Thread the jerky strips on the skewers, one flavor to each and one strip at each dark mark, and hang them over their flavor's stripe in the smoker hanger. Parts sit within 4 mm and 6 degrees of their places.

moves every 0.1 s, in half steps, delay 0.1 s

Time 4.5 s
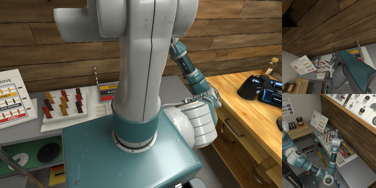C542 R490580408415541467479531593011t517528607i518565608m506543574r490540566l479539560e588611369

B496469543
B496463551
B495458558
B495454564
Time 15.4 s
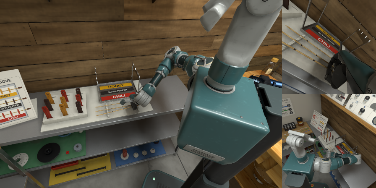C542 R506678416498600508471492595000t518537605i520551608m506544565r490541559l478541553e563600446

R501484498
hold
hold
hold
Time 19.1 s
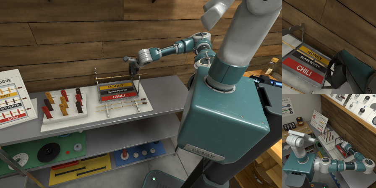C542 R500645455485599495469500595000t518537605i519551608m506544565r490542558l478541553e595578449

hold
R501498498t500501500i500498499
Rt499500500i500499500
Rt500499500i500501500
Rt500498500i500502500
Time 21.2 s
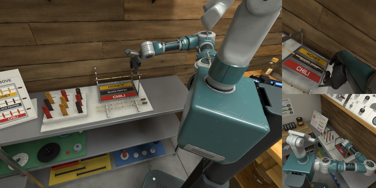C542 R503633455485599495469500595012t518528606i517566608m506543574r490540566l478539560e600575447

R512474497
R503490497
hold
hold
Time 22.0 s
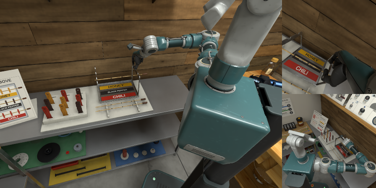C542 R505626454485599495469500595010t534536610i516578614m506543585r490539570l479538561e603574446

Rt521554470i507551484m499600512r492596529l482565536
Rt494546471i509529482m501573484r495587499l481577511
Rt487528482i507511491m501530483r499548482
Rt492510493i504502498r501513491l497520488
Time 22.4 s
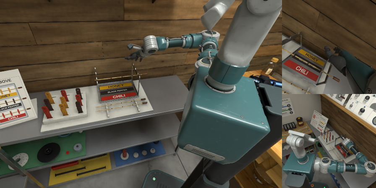C542 R505627454485599495469500595030t563597578i524640600m504645610r482633608l461608598e603574446

Ri500483511m500492505r501499500
Rt504496503i497458514m500468513r502480509l501492504
Rt506494505i497449505m501448508r503458509l505474509
Rt506494504i498460495m501452497r503451499l507462503
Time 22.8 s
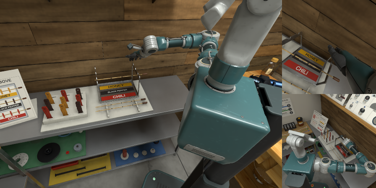C542 R505626454485599495469500595002t560600576i524610613m504625618r484624611l460611594e603574446

Rt504497501i499481494m500472493r502463492l506467497
Rt502499501i500493496l504479492
Rt500499501m500496498
hold
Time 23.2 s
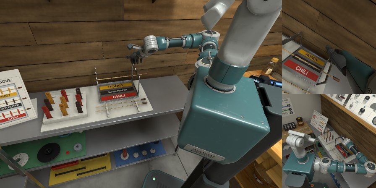C542 R505626454485599495469500595000t565596579i523581605m505586613r487579606l467571592e603574446

R503498497500492498500i499485492m500482490r501485491l502487492
R505496497501482498500i499476481m500473479r501476480l502481483
R511494495503464495500i500496497m500495497r500496497l500497498
R517494494504444491500t499501500i500498498m500497498r500498498l500498498e547492482
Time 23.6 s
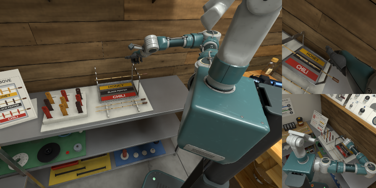C542 R506626454487599494461500592000t564595580i522562592m505563597r488559592l471554579e604574446

R523492494503428487500t497502499i500498497m500497497r500498497l499498498e551494480
R526492496503418487500t496502499i500496497m500495496r500496497l500498498e544494479
R524490496503414487500t496502499i500496496m500495496r500496496l500498498e537496483
R524492496503414487500t496502499i500496496m500496495r500496496l500498498
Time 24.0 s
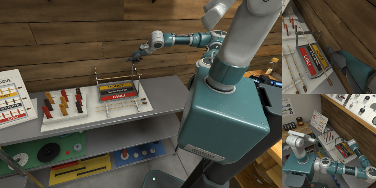C542 R511625454500600493421504561000t561597579i522562592m505563597r488559592l470554580e613572442

R524492496503414487500t496502499m500496495
R526494498505414488500t496501499i500497497m500497496r500498497
R525496500507414488500t497501500i500498497m500497497r500498497l501499499
R526502498508414490500t498501500i500498497m500498497
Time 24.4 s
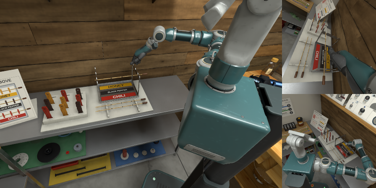C542 R516624454512599499401512505000t556599578i522557587m505558591r488555587l470552578e615572441

R524508498508414490500m500498497r500498498l500499499
R526514498510414491500i500499498r500499498
R524518498513414495500t509496502i500501500m500501500l500498496
R526524496516414496500
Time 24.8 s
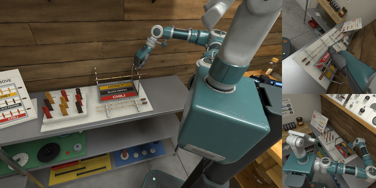C542 R521626455515598513416520449000t555600578i522556584m505556588r488553584l470551577e612572443

R526528496516414496500t508496501l500499497
R526530496516414496500
R523530494514416497500
R523530492514416499500
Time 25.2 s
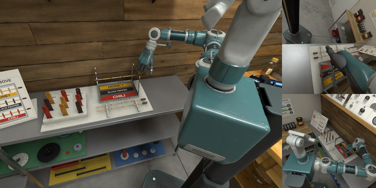C542 R526632455504596529460528413000t564596580i522557585m505557589r488553584l471549573e609573444

R521532493514418499500
R517536496514424499500
R511542503512438497500
R504552509508456498500
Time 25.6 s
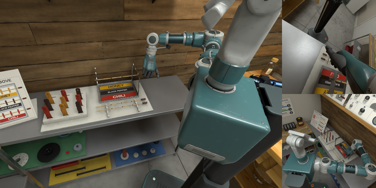C542 R529639455486593535512537408000t565595580i522557585m505557589r488553584l471549573e607573445

R494558518504474499500
R490562525
R487556524
R492540516
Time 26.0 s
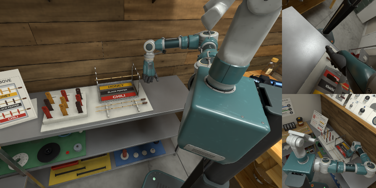C542 R527651459481592534527539412000t565595580i522557585m505557589r488553584l471549573e602575446

R496522507
hold
hold
hold
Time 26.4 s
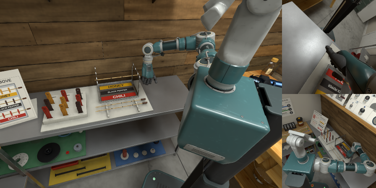C542 R526655461481592535526539412000t565595580i522557585m505557589r488553584l471549573e600576447

R500502500
R499508504
R498516511
R496520517
R495516522
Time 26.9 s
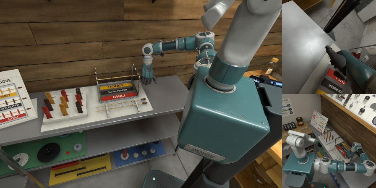C542 R526657462481592535527539412000t565595580i522557585m505557589r488553584l471549573e599577448

R493508522r501500500
R495498522
R495490520
R496486515m501500500
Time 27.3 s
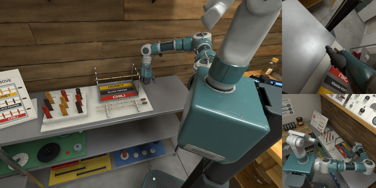C542 R525660467481592534527539412000t565595580i522557585m505557589r488553583l471549573e596578448

R497488511r499501501
R499492506m501500500
R499494502i501500500
Rm499499500r500499499
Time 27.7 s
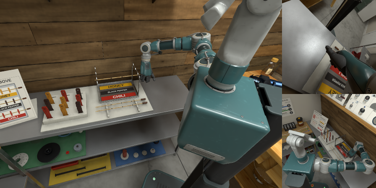C542 R524658471481592535526539412000t565595580i522556584m506558589r487554585l471549572e595578448

Ri502500500
Ri501500500r501499499
Ri500494489m500494488r502493489l499497491
Rr501493489
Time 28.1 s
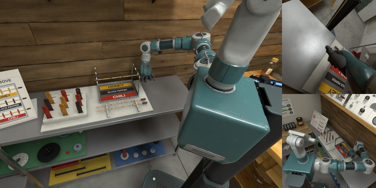C542 R524657471481592535526539412000t565595580i524556585m505557589r487555584l471548572e595578449

Ri501494489m500494488r500494488l499497491
Ri501498497m500498495r500498495l500499497
Rt499501500i500501500m500501500r500500501l501500500
Rt498501500i499500500m500500499r500500499l501500500
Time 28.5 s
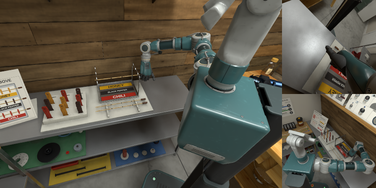C542 R524657471481592535526539412000t565595580i523549572m505550575r488547571l470545562e595578449

Rt496502499i499500499m500500499r500500499
Rm500500498
Rt496502499i500500498m500500497r500500498l500500499
Rt495502499i500500498
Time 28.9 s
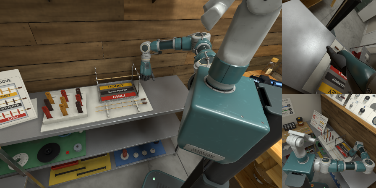C542 R524657471481592535526539412000t561597579i522550572m505551574r488547570l471545562e595578449

Ri500500497m500500497r500500497l500500499
Rt496501499i500500497m500500497r500500497l500500499
Ri500500497m500500497l500500499
Ri500500497m500500497r499500497l500500499
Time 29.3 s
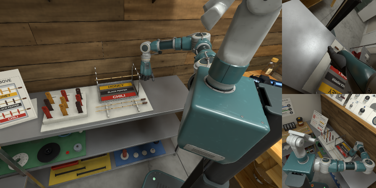C542 R524657471481592535526539412000t556599578i522550568m505551570r488547567l471545561e595578449

Ri500500497m500500497l500500499
Ri501500497m500500497r500500497l500500499
Ri501500497m500500497l500500499
Rm500500497r500500498l500500499
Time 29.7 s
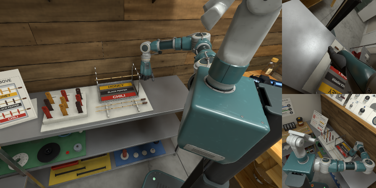C542 R524657471481592535526539412000t555600578i523550565m505551567r488547564l471545559e595578449

Ri500501497m500500497r500500498l500500499
Rm500500497r500500498l500500499
Rm500500497r500500498l500500499
Ri500500497m500501497r500500498l500500499
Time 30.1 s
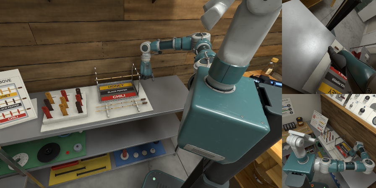C542 R524657471481592535526539412000t555600578i523550562m505550564r488547561l471545558e595578449

Rm500501497r500501498l500500499
Rt499501500m500501497r500501498l500500499
Ri500501497m500501497r500501498l500500499
Rm500501497r500501498l500500499
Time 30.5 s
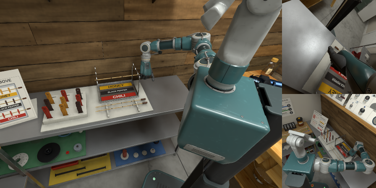C542 R524657471481592535526539412000t554600578i523549560m505549562r488547560l471545557e595578449

Ri500501497m500501497r500501498l500500499
Ri500501497m500501497r500501498
Rm500501497r499501498l500500499
Ri500501497m500501497r499501498
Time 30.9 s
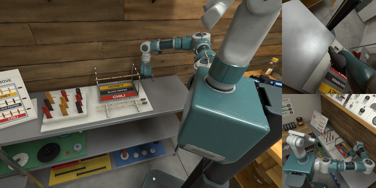C542 R524657471481592535526539412000t554600578i523548558m505548560r488546558l471545556e595578449

Rm500501497r500501498l500500499
Rm500501497r500501498
Rm500501497r500501498l500500499
Rm500501497r500501498
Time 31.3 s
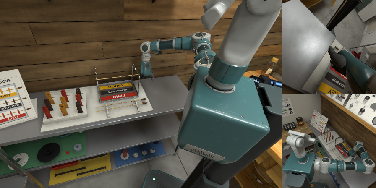C542 R524657471481592535526539412000t554600578i523547556m505547558r488545557l471545555e595578449

R501496498m500501497r500501498l500500499
R501492498m500501497r500501498
R501488498m500501497r500501498l500500499
R501484496m500501497r500501498
